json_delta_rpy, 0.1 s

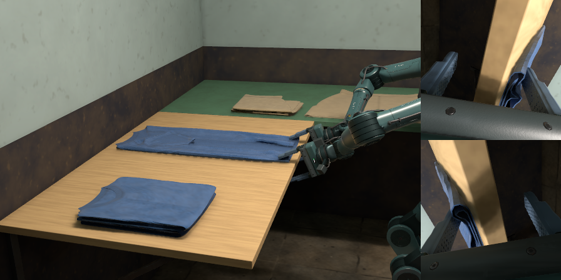R 580 -102 778, 91 0 -42, -42 0 -91, 83. L 583 109 778, 91 1 -42, 42 0 91, 84. Base. Camera 301 1832 1489, 29 -90 -33, -95 -30 -3

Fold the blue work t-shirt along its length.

{"right": {"position": {"x": -3.0, "y": -0.4, "z": -0.7}}, "left": {"position": {"x": -3.2, "y": 0.8, "z": -0.7}}}
